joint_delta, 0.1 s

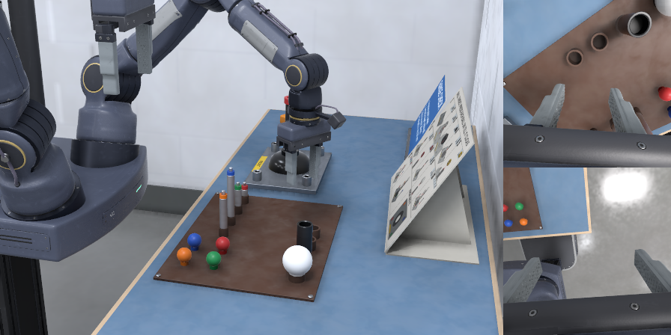R joints -6 1 -11 70 -21 105 -11, 366 -376 1228, 0 0 -100, 0 -100 0, 110. L joints -15 50 4 75 -25 64 -7, 551 65 915, 0 0 -100, -62 -79 0, 52. Torso joints 501. Base. Camera 774 -1291 1482, -22 90 -37, 97 24 1

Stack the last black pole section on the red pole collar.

R500500500500500500500500 L464565506429504514520500 B500500500
